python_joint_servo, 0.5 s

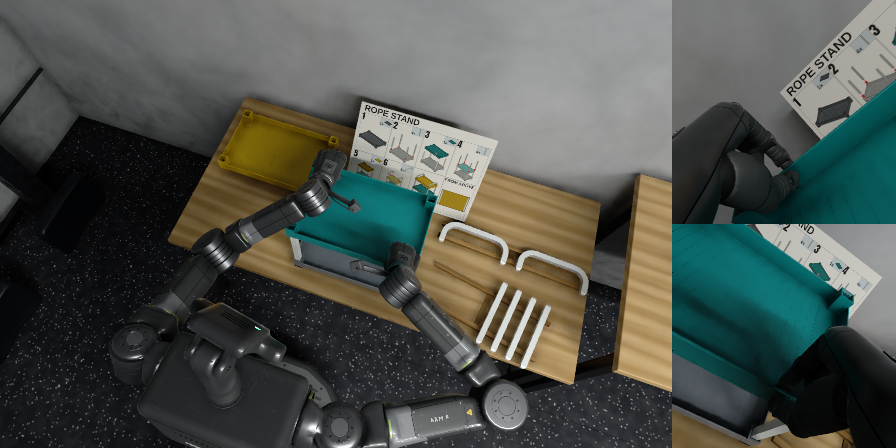R joints 94 64 -73 128 62 -78 67, 485 -218 267, 3 12 -99, 100 -1 2, 0, tips 15 39 124, 17 50 125, 7 45 63, -10 43 56, -22 41 51. L joints 74 2 -48 79 1 -81 41, 703 3 279, 40 11 -91, -92 6 -40, 0, tips 16 -41 123, 17 -52 125, 6 -45 63, -10 -43 56, -22 -42 51. Torso joints 166. Base. Camera 53 -228 1437, 39 14 -91, 33 -94 0
right.servo_j([1.639, 1.125, -1.274, 2.235, 1.085, -1.359, 1.167])
right.gripper.move(0.000)
right.move_thumb(0.015, 0.039, 0.124)
right.move_index(0.017, 0.050, 0.125)
right.move_middle(0.007, 0.045, 0.063)
right.move_ring(-0.010, 0.043, 0.056)
right.move_little(-0.022, 0.041, 0.051)
left.servo_j([1.293, 0.032, -0.829, 1.378, 0.020, -1.418, 0.714])
left.gripper.move(0.000)
left.move_thumb(0.016, -0.041, 0.123)
left.move_index(0.017, -0.052, 0.125)
left.move_middle(0.006, -0.045, 0.063)
left.move_ring(-0.010, -0.043, 0.056)
left.move_little(-0.022, -0.042, 0.051)
torso.move(0.166)
base.move(0.000, 0.000, 0.000)

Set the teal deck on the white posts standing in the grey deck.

right.servo_j([1.586, 1.133, -1.294, 2.240, 1.025, -1.316, 1.179])
right.move_thumb(0.020, 0.068, 0.110)
right.move_index(0.023, 0.023, 0.109)
right.move_ring(-0.010, 0.044, 0.056)
right.move_little(-0.021, 0.041, 0.052)
left.servo_j([1.251, 0.038, -0.845, 1.377, -0.008, -1.382, 0.735])
left.move_thumb(0.018, -0.064, 0.112)
left.move_index(0.024, -0.020, 0.106)
